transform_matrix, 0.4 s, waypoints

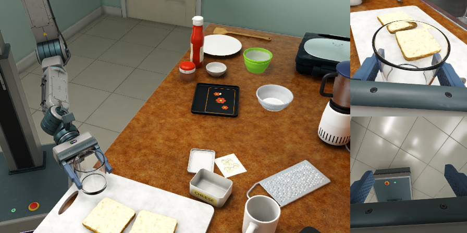R 725 -240 223, 0 0 -100, 0 -100 0, 110. L 708 380 66, 86 41 -30, 43 -90 -1, 78. Camera 1413 436 793, -76 18 -62, 24 97 -1
right matrix: 1.000 0.000 -0.001 0.725 0.000 -1.000 -0.002 -0.240 -0.001 0.002 -1.000 0.223; gripper: 0.110
left matrix: 0.278 0.426 0.861 0.708 0.124 -0.905 0.407 0.380 0.952 -0.006 -0.305 0.066; gripper: 0.078

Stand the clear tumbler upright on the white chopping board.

right matrix: 1.000 0.000 0.000 0.725 0.000 -1.000 -0.002 -0.240 0.000 0.002 -1.000 0.224
left matrix: 0.278 0.425 0.861 0.707 0.125 -0.905 0.407 0.380 0.953 -0.005 -0.304 0.059; gripper: 0.068
